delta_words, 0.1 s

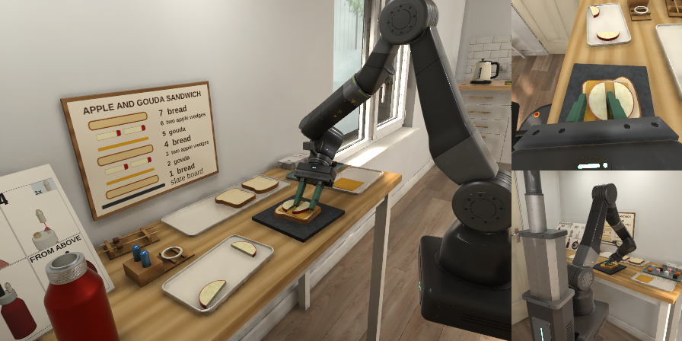R 115 399 804, -42 70 -58, -81 0 59, 38. Base. Camera 1294, -2 34 94, 100 7 0

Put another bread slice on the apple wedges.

R left 1 up 9 away 1 tipaway 0 B500500500
